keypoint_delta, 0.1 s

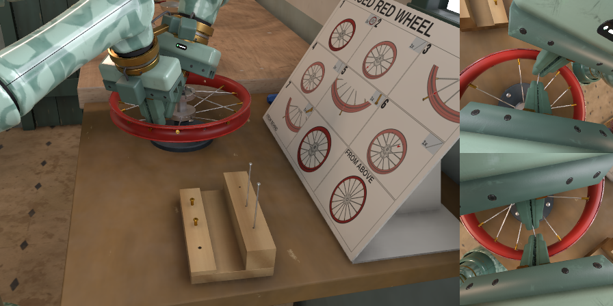R -109 331 669, 12 94 32, 94 0 -35, 3. L -96 326 703, -30 90 -33, -93 -20 30, 0. Base. Camera 406, 2 50 87, 100 -3 0

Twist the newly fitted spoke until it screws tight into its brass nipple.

R499500499505501498496501502 L477499507546507484546497482 B500500500
